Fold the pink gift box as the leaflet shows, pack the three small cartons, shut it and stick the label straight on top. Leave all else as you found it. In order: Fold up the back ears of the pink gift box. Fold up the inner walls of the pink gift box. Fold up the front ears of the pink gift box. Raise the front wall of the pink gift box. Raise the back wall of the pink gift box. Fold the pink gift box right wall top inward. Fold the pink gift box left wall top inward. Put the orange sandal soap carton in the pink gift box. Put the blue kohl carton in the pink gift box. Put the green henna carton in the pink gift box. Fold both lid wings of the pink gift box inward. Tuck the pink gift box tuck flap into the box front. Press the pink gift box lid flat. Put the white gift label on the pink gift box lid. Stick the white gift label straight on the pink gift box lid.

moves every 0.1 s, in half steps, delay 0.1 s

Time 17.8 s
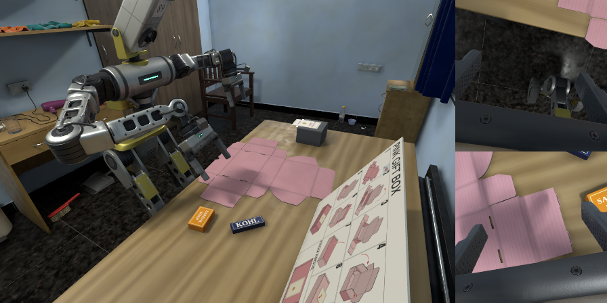C530 R490602409553582477449509414110e400563383 L506592539523597487450500413110e472551614

R498500498 L502500498 B500500528
B500500517
R498500498500502500500 L500500498500502500500
hold
hold
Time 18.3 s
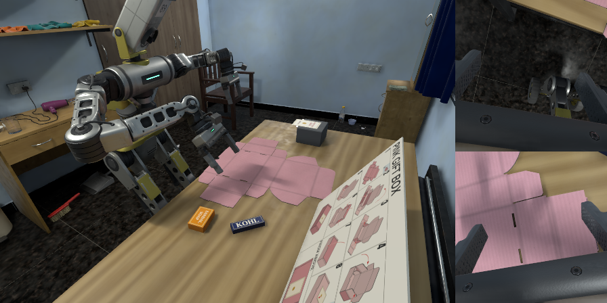C530 R495602415554582480454508412110e407563383 L504592545523597488455500411110e465551618

hold
R502502500500500500460 L502502498500500500460
R513512494500500500460 L513508480498500498460
R528526488500500500461 L526516460495500495460
R547540479 L543526433495500493470
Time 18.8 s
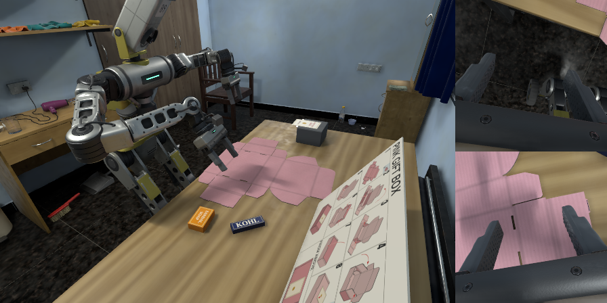C530 R496604414554582479453509412065e407563384 L506593542524596487455500411070e467549617

R561550473 L556534413493500491500
R564556470 L561538404490500489500
R559556473 L561538404488500490500
R545544479 L559538406488500490500
R528532488 L561536404490500489500
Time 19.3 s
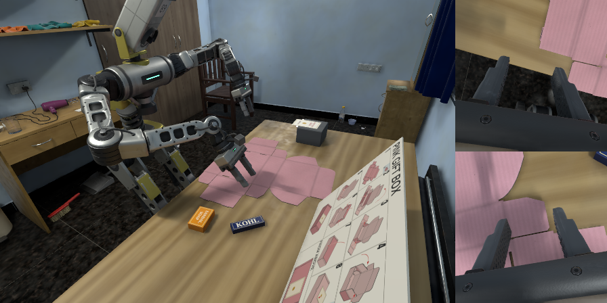C530 R513619406554582480453508412050e417570390 L523604516533592480455497411050e491535596

R513516494 L561536404490500489500
L561536404490500489500
L563536404490500487500
L563536404488500488500
R500500500 L561536406488500490500e525524411
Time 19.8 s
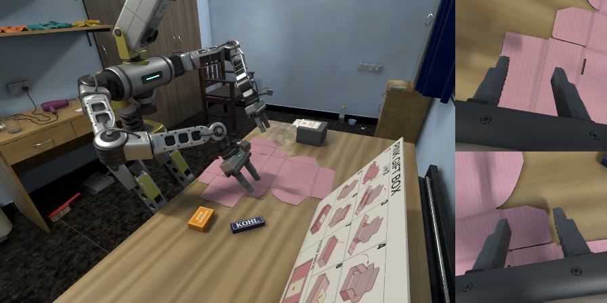C530 R515621406554582480454509412050e418571391 L538613492541587473454494411050e502537575

L557534411490498489500
L546524428493498491500
L531516453495500493500
L519506479
L507502495
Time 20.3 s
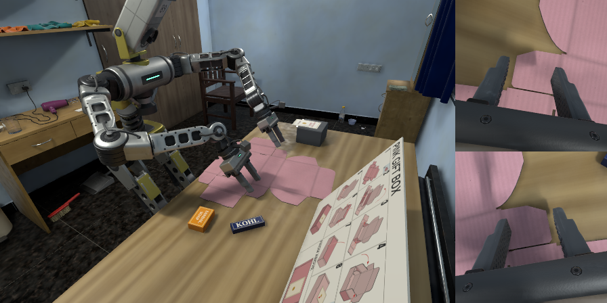C530 R515621406554582479453509412050e418571391 L549621474547582468454492412050e506544555

hold
hold
R500522500e500502502 L500524500
R500542502 L502544500
R500540502 L502540502
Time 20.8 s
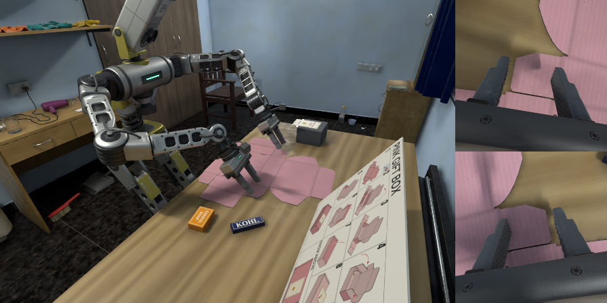C530 R515625406554582479453508412050e418572392 L550625473548582467454492412050e506547553

R500524502 L500522500
R503510506 L497508494
R506504511 L494502489
R508502515 L492502485
R508500513 L492500485
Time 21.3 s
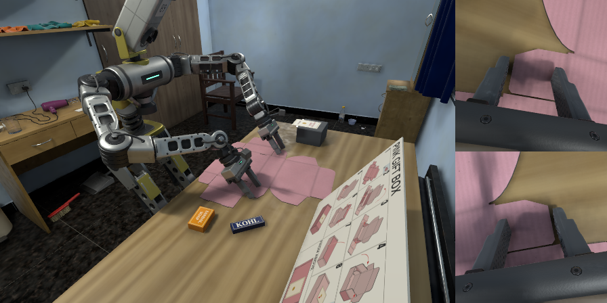C530 R515628407554582479453508412050e419574393 L550628472548582468454492412050e506549552

R505492509 L495492491
R505482509 L495482491
R506470513 L494470489
R507462517e504494499 L492464485e500476498
R512458525e512482500 L489458477e499472494
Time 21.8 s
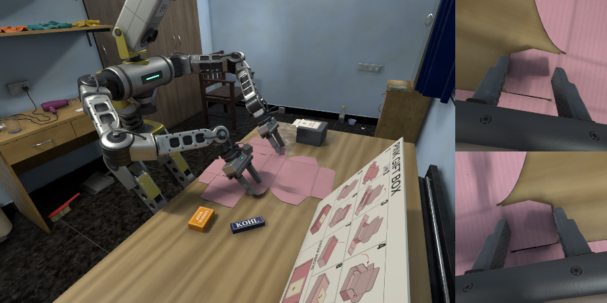C530 R516624408553582478453507412051e420573393 L549624471548582469455493411051e506548551

R515458530 L483458470e499476490
R520460541 L478460459e499482478
R526470551504498499500 L472468450496502503500e498488472
R531488560511498494500 L467488440489502508500e498502472
R531512562521498491500 L467514440480502513500e499516478
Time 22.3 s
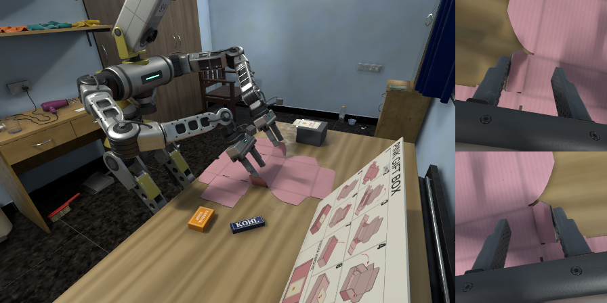C530 R521613417554581479453509412051e426568395 L544613462548581467454492411051e506542547

R528534552528498488500 L472534448472502516500e501532494
R520550538532500487500 L480552462471500521500
R511562521533502491500 L491562481475498522500
R513542518528500488500 L493540479474500516500
R506524513519500489500 L490522487481500509500
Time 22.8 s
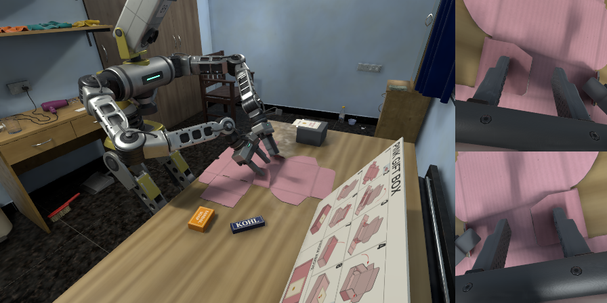C530 R527620428564577499456536417050e426575399 L539620451537577448457465417050e506549545

R503524508509500495500 L495522493491502505500
R503516504 L499516494
R498504500500498502500 L498506500502500500500
R486486498496496513500 L494486515512502502500
R467470493492494526500 L489470532526506508500
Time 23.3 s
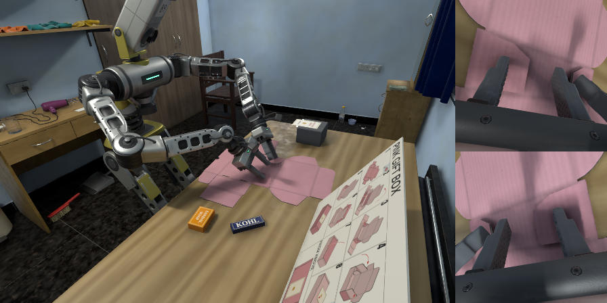C530 R527623430566575504458541419050e424579399 L537623450534575444458459419050e506554546

R430464492490490540500 L471464563539510514500
R399474489491488550500e492450471 L450474588545512520500
R390488470495490547500 L461488607542510522500e498458543
R397500445498492543500 L487500617536508525500e497478551
R406508423504494538500 L512508622530506524500e496496557
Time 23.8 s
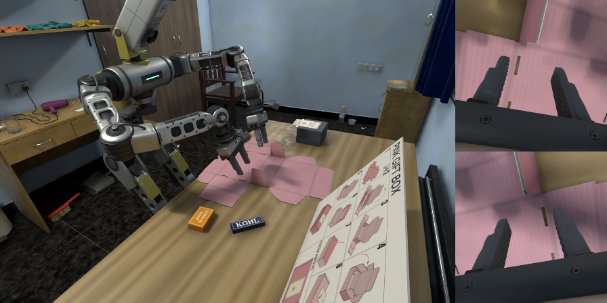C530 R504617424533594502454518413050e422568393 L529617471517594471455482413050e506541552

R416512411507496533500 L526514621526506522500e496506553
R422522409507496531500 L531522617522504523500e495510545
R431532417504496528500 L527534603519502519500
R458542450503498518500 L518544564514502512500
R485546482 L507546523
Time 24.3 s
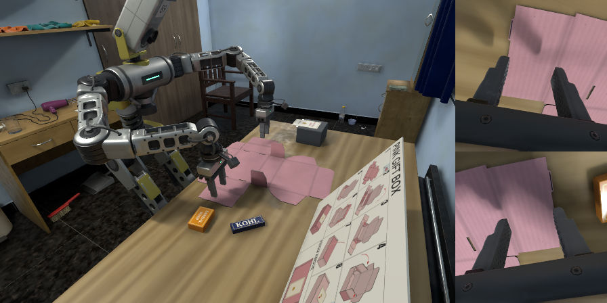C530 R484623402505600507454509412050e410566385 L535623501497600491454491412050e505543565

R498538498 L502536502
R502522500 L500522498
R505510509 L497508490
R508504515 L492502485
R509502519 L491502481
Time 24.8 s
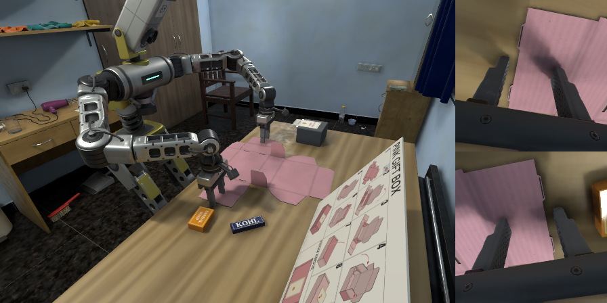C530 R483630402504600507454508412051e411569386 L535629501496600493454492412050e505547563

R509500517 L491500483
R506492511 L494494487
R506482511 L494484489
R508472515 L494472485
R511466519 L491466481
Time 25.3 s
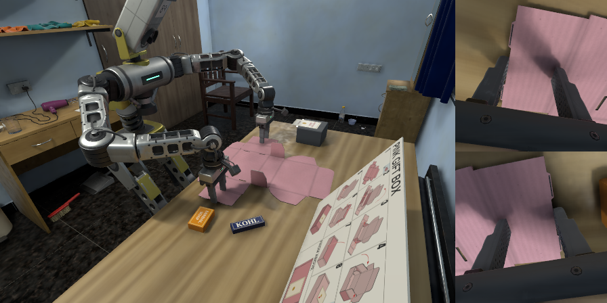C530 R484627404503600506453507412051e412568387 L535628500497600494454493411051e506546562

R514464526 L486462474e499480496
R517464534 L481462466e500476488
R523468545 L475468457
R528474552508498497483 L472476450492502503483
R529482556517498491500 L470484446483502511500
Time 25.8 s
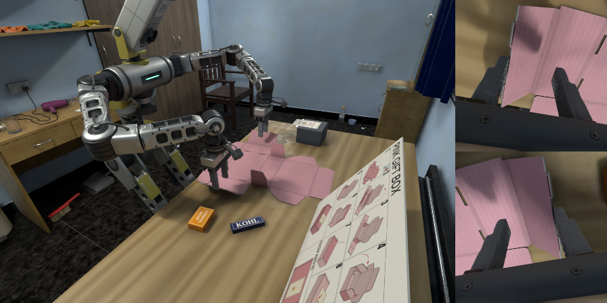C530 R488615410503600506453507412038e417564388 L531616493498600494454493411050e506540559

R528498554530498485487 L472496446472502516475
R523514543538500482500 L475516457465500521500
R519526534541500480496 L481526466459500522496
R514538524539500480500e465536495 L486538476461500522500
R509544519534500483500 L491544481466500519500
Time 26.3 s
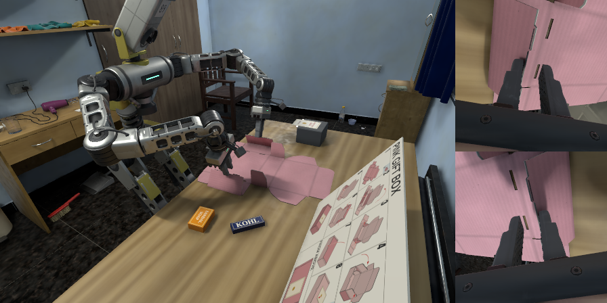C530 R494618421518591537458541419020e412571388 L525618482481591464458459419020e505549564

R506536513524500486500 L494536487473500512500
R505532507517502491500 L497532494483500509500
R502522502 L499522496
R499510496500500500506 L500508502500500500506
R491482479485500506500 L511480519515498492500e504466499
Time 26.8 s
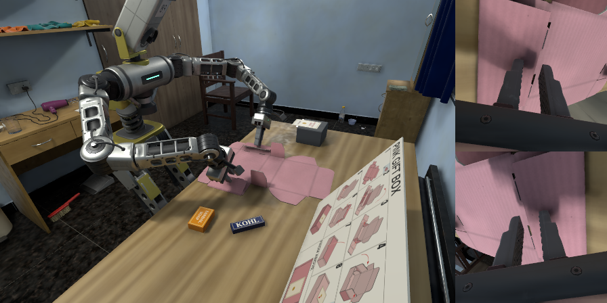C530 R495624424525584548461554426020e409576389 L524624480474584452461446426020e504556566

R480456462468500517520 L519456536530500483520e506436497
R480436462457500523500 L520436538541500478500
R476434475455500525510 L507434533545500477510
R447452514464500519500 L459454536536500481500
R414480549475500512500 L411482543525500488500
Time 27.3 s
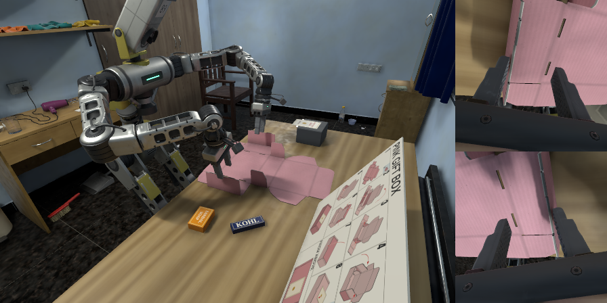C530 R487610418509598517454519413050e413564386 L524610490491598483454480413050e505539565

R406514562483500509500e468500487 L397514544517500491500e490478530
R421542554489500508500 L412540533513500494500e496490515
R456558533 L448558518
R486560512 L481558505
R498538502 L496538499
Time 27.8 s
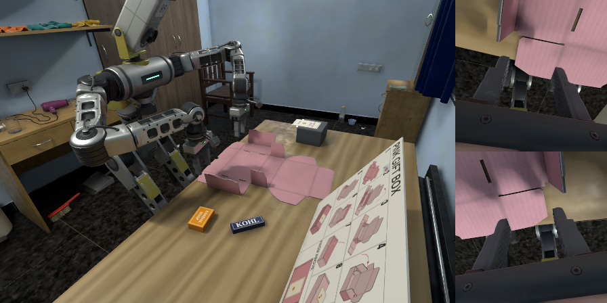C530 R470619429504600508453509412050e408566385 L506619497496600492454491412050e504537569

L500512498500500500500
R500500500
hold
R500504500 L500504500
R498524502 L498522502
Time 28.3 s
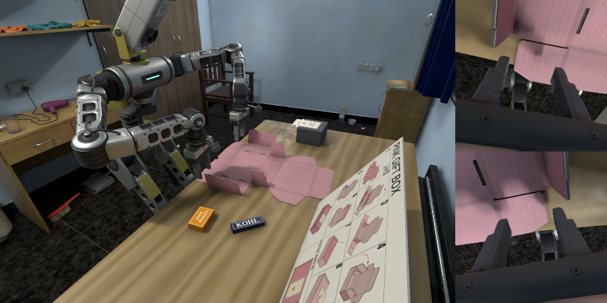C530 R470622429504600508454509412050e408568385 L506622497496600492454491412050e504540568

R495542505 L497542505
R496538503 L496538503
R500522502 L498522500
R503510508 L495510495
R506502513 L494504489
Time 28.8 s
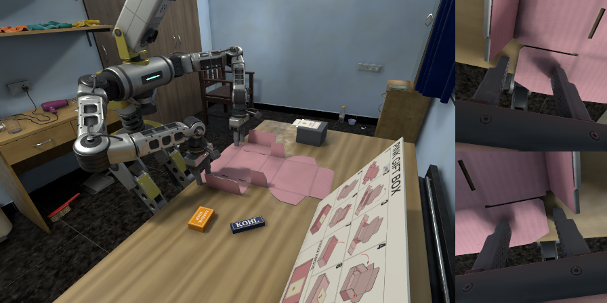C530 R470629430504600508454509412050e407571386 L505629497496600492454491412050e505543567

R508502515500500500500 L491502483
R508500513 L491500483
R505492509 L495492491
R505482509 L495482491e499484496
R506470513 L494472489e499482496
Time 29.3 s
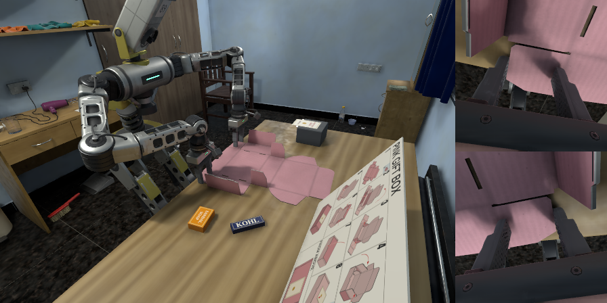C530 R471629431503600506453507412051e409572387 L504629495496600494454493411051e505543564

R507464517 L492464485
R512460525 L489460477
R515458530 L483458470
R520460541 L478460459
R526468551 L472468450494502503500
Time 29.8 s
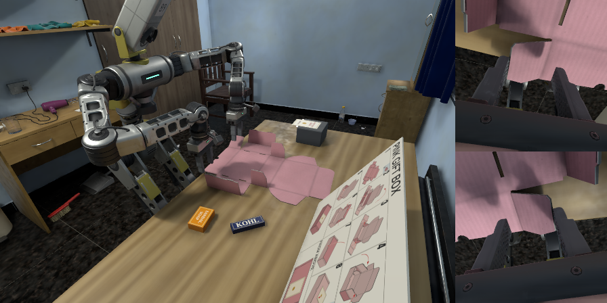C530 R473618436503600506453507412051e413568388 L502618491497600494454493411051e505538563

R531490560513498494500 L467488440487502506500
R533512562521500489500 L467512438479500511500e503516477
R528534554528500486500e495530507 L472534446472500516500
R522550541534498487500 L478550459471502521500
R514562524532500487500 L489562477472500518500
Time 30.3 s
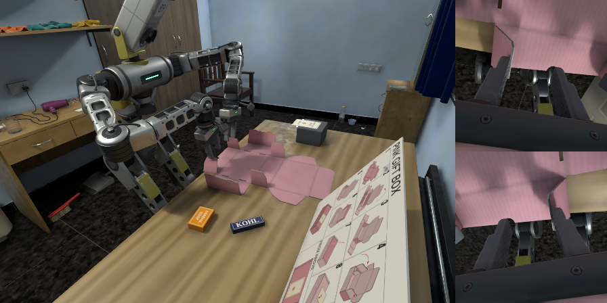C530 R481614450513597521455524414049e421569392 L494614476490597478455476414049e506537556

R513544520528500484500 L491544477470500515500
R504522516516500487500 L492522487479500507500
R503522510509500495500 L495520493490500503500
R505516505 L499516494496500503500
R500506500498500498500 L500506500500500498500
